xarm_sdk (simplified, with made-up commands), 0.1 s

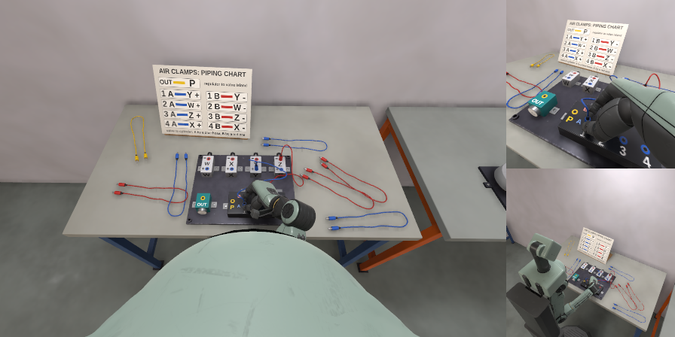R 449 26 70, -1 51 -86, 100 7 4, 0, tips 20 44 148, 23 70 150, 8 54 76, -14 51 68. Base. Head 0 56. Camera 99 0 811, 56 0 -83, 0 -100 0
arm.set_servo_cartesian([448.7, 25.6, 69.9, 177.6, -30.6, 95.3])
arm.set_gripper_position(0)
arm.move_thumb(20.2, 43.9, 148.3)
arm.move_index(22.9, 69.6, 150.1)
arm.move_middle(8.4, 54.0, 76.2)
arm.move_ring(-13.8, 51.2, 67.6)
base.move(0.0, 0.0, 0.0)
head.move(0.1, 56.0)

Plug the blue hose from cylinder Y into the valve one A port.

arm.set_servo_cartesian([449.2, 25.9, 65.9, 178.0, -30.4, 95.1])
arm.move_thumb(23.2, 69.8, 137.8)
arm.move_index(26.2, 44.0, 139.0)
arm.move_middle(8.4, 54.0, 76.1)
arm.move_ring(-14.3, 52.1, 67.4)
base.move(-0.1, 0.0, 0.0)
